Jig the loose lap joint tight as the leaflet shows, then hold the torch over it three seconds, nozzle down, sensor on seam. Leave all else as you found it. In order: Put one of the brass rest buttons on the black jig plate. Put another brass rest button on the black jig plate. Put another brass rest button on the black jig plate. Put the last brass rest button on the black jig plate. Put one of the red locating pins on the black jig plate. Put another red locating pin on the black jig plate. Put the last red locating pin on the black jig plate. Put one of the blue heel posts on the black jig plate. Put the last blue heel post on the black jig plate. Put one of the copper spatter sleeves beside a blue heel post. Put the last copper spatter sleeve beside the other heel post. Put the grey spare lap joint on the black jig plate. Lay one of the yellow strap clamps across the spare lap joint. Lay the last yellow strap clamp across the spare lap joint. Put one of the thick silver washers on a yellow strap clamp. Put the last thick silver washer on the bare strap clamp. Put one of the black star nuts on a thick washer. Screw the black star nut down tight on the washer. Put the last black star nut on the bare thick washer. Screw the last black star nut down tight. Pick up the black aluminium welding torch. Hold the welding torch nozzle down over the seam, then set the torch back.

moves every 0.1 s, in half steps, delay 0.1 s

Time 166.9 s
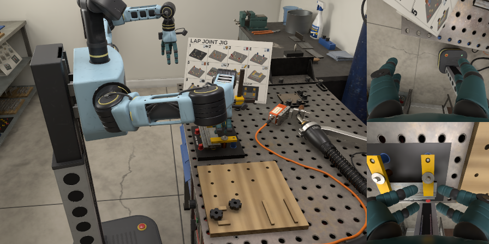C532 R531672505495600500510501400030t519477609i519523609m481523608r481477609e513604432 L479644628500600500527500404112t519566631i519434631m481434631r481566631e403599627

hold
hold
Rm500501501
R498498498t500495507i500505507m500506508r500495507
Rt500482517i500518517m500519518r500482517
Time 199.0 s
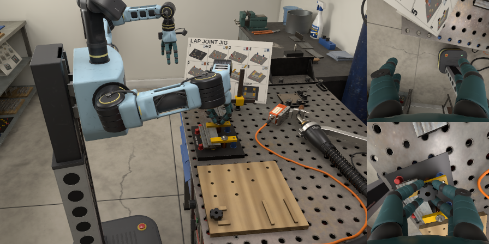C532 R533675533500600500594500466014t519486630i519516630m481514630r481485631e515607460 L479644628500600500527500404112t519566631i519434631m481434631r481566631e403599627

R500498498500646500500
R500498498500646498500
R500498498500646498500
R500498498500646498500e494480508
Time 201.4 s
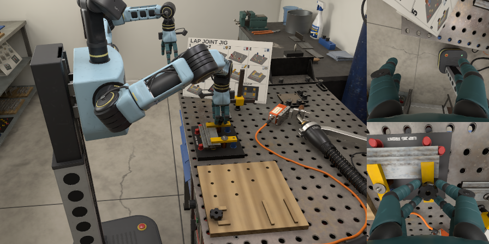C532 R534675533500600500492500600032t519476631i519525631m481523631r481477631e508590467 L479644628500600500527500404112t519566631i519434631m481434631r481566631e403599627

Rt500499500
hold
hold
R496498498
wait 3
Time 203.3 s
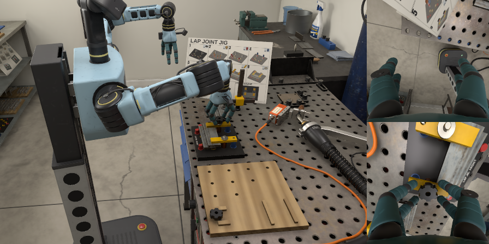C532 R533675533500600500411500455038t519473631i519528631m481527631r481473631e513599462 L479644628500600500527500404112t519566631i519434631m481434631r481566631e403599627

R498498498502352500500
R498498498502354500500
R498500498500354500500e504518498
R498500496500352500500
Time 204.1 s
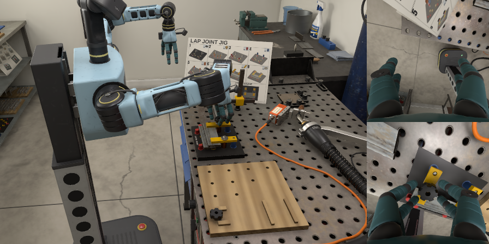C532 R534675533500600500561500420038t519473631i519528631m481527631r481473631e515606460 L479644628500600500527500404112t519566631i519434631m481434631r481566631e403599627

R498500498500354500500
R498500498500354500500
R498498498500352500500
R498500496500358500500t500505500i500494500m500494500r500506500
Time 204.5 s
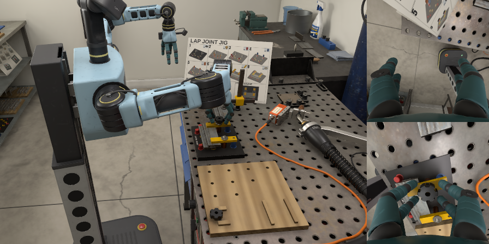C532 R534675533500600500600500495038t519473631i519528631m481527631r481473631e515607459 L479644628500600500527500404112t519566631i519434631m481434631r481566631e403599627

R498498496500392500500t500511500i500488500m500488500r500512500
R498498498500432500500t500511500i500488500m500488500r500512500
R498500498500468500500t500505500i500495500m500495500r500505500
Rt500507498i500488496m500488496r500512496
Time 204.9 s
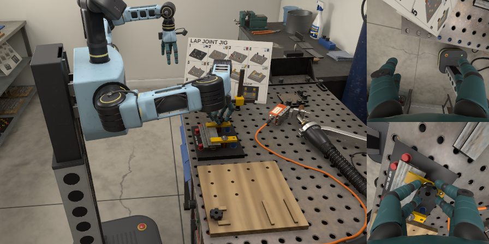C532 R533675533500600500581500559020t519482631i519519631m481518631r481482631e515609459 L479644628500600500527500404112t519566631i519434631m481434631r481566631e403599627

R498500498500496500500t500516492i500474486m500473486r500527485
Rt500525486i500462475m500462475r500539474
Ri500464476m500463475r500537475
R498496498i500465477m500464476r500536476
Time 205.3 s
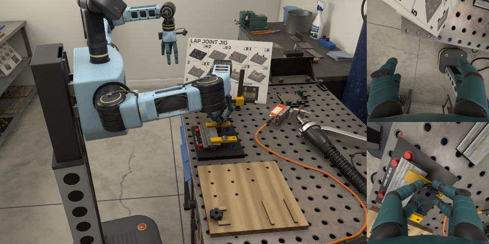C532 R534675533500600500577500564012t519486629i519514629m481515630r481486630e516610459 L479644628500600500527500404112t519566631i519434631m481434631r481566631e403599627

R498496498502526500500
R498496498502574500500e498488502
R498496498500616500500
R498496498500638500500
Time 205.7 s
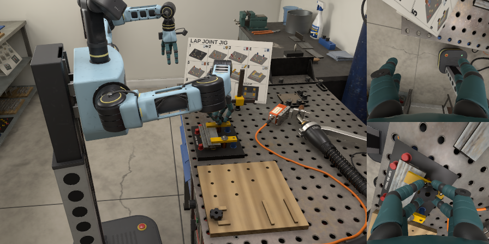C532 R534675533500600500586500551011t520486629i519514629m481514630r481486630e515609459 L480644628500600500527500404112t519566631i519434631m481434631r481566631e403599627

R498496498500646500500
R498496498500648500500
R498496498500648500500
R498496498500648500500e496484506
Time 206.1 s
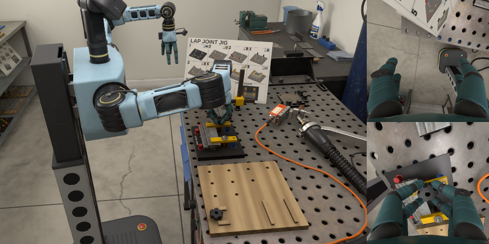C532 R534675533500600500596500471011t520486629i519514629m481514630r481486630e515607460 L479644628500600500527500404112t519566631i519434631m481434631r481566631e403599627

R498496498500648498500
R498496498500648498500
R498496498500648498500
R498496498500648500500
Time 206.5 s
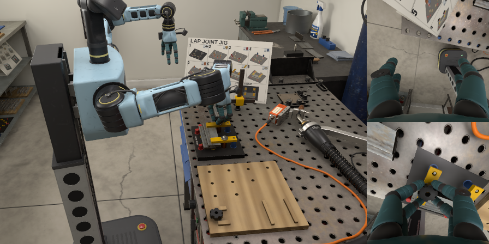C532 R533676533500600500539500408011t520486629i519514629m481514630r481486630e514604460 L479644628500600500527500404112t519566631i519434631m481434631r481566631e403599627

R500496498500648500500
R500496498500648500500e494480510
R500496498500648498500
R498496498500648498500
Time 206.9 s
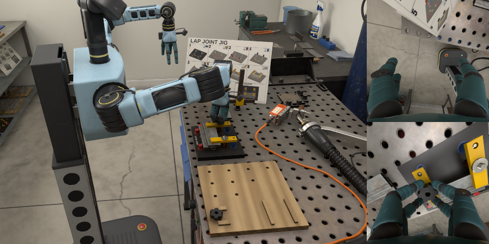C532 R533676533499600500455500411011t520486629i519514629m481514630r481486630e514602461 L479644628500600500527500404112t519566631i519434631m481434631r481566631e403599627

R498496498500648498500t498521489i501465477m501465476r501535476
R500496498500648500500
R500496498500648500500
R498496498500648500500e489476516
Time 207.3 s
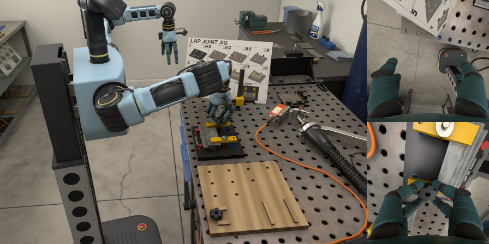C532 R533676533500600500403500477012t519486629i519514629m481514630r481486630e513598462 L479644628500600500527500404112t519566631i519434631m481434631r481566631e403599627

R498496498500650500500
R498496498500650500500
R500496498500628500500i501466478m501464476r501535477
R500496498500590500500
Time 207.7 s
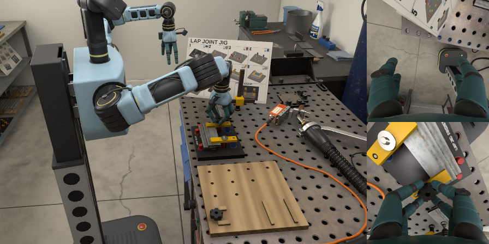C532 R533676533500600500420500560012t519485629i519513629m481514630r481486629e511594464 L479644628500600500527500404112t519566631i519434631m481434631r481566631e403599627

R500496498500552500500
R500496498500526500500
hold
Rt499524488i501467479m501464476r501534477
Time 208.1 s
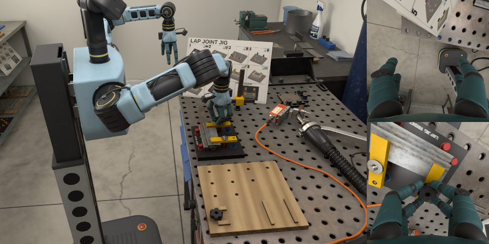C532 R533676533500600500449500586012t519484629i519513629m481515630r481487629e510593465 L479644628500600500527500404112t519566631i519434631m481434631r481566631e403599627

hold
hold
R498496498500526500500
R498496498500544500500
R498496498500548500500
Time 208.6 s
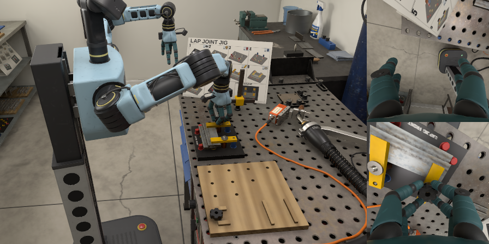C532 R533676533500600500452500588012t519484629i519513629m481515630r481487629e510593465 L479644628500600500527500404112t519566631i519434631m481434631r481566631e403599627

R498496498500542500500
R498496496500528500500
hold
hold
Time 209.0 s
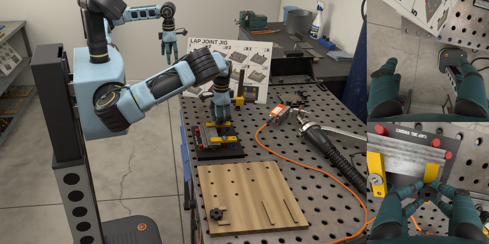C532 R533676533500600500472500596012t518484629i519513629m481515630r481487629e509591466 L479644628500600500527500404112t519566631i519434631m481434631r481566631e403599627

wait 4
R500494496
hold
Ri501468479m501463475r501533478
hold
hold
R498494496500522500500
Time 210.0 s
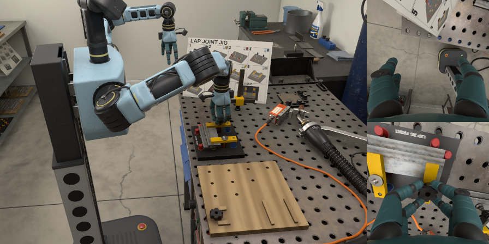C532 R533676533500600500472500596012t518484629i519513629m481515630r481487629e509591466 L479644628500600500527500404112t519566631i519434631m481434631r481566631e403599627

R498494496500536500500
R498494496500542500500
R498494496500538500500
R498494496500528500500
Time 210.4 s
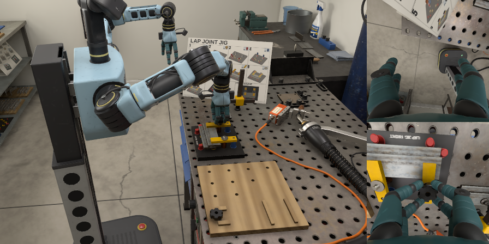C532 R533676533500600500486500599013t518484629i519513629m481516630r481487629e509591466 L479644628500600500527500404112t519566631i519434631m481434631r481566631e403599627

hold
hold
hold
R498494496500530500500
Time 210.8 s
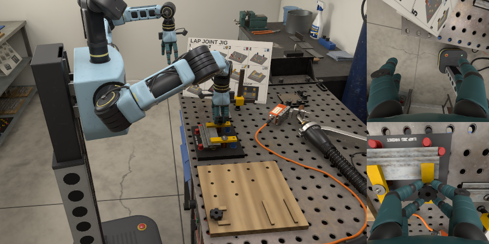C532 R533676533500600500492500600013t518484629i519513629m481516630r481488629e509590466 L480644628500600500527500404112t519566631i519434631m481434631r481566631e403599627

R498494496500548500500
R498494496500546500500
hold
hold
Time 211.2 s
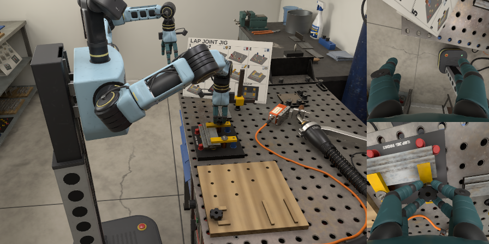C532 R533676533500600500509500600013t518484629i519513629m481516630r481488629e508590467 L479644628500600500527500404112t519566631i519434631m481434631r481566631e403599627

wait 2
Rt500513495i500482492m500478490r500517492
Rt500499500i500500499m500501500r500501500
Rt500498500i500502500m500502500r500498500
Rt500496500i500503500m500503500r500496500
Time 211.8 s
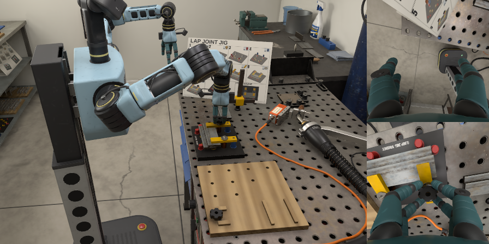C532 R533675533500600500511500599015t518483630i519514630m481518630r481487630e508589467 L479644628500600500527500404112t519566631i519434631m481434631r481566631e403599627

R500496498t500492500i500509500m500507500r500489500
Rt500491501i500512500m500508500r500487500
Rt501495501i500512500m500506500r500487500
Ri500507501r500494501
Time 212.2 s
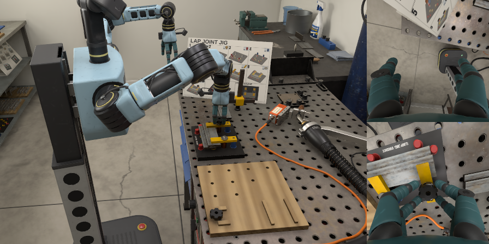C532 R534675533500600500514500599032t518475630i519523630m481525631r481478630e508589467 L479644628500600500527500404112t519566631i519434631m481434631r481566631e403599627

Ri500501501r500499501
hold
hold
hold
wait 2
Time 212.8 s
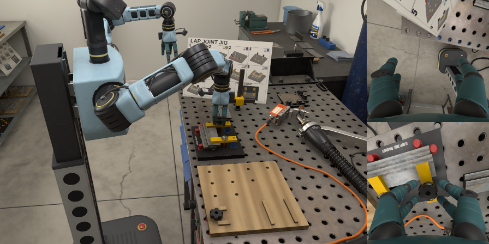C532 R534675533500600500515500599038t519473631i519528631m481528631r481473631e508589467 L479644628500600500527500404112t519566631i519434631m481434631r481566631e403599627

R498502498
hold
hold
hold
R498498498500460498500
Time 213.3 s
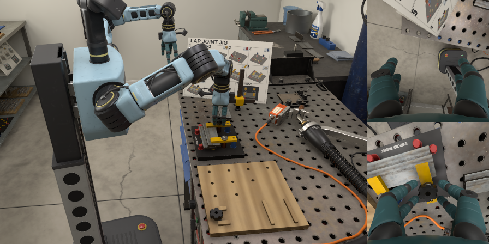C532 R534675533500600500515500599038t519473631i519528631m481528631r481473631e508590467 L479644628500600500527500404112t519566631i519434631m481434631r481566631e403599627

R498498498500420500500
R498498498500390500500
R500500498500382500500
R498500498500378500500
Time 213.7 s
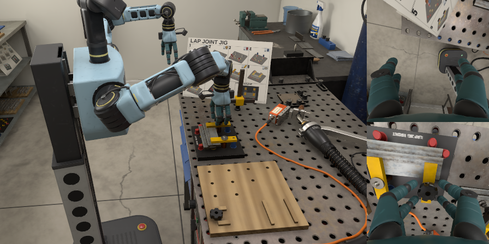C532 R534675533500600500470500595038t519473631i519528631m481528631r481473631e509591466 L479644628500600500527500404112t519566631i519434631m481434631r481566631e403599627

R498498498500384500500t500505500i500494500m500495500r500506500
R498498496500410500500t500511500i500488500m500489500r500512500
R498500498502440500500t500512500i500488500m500489500r500512500
Rt500507500i500495500m500492500r500505500
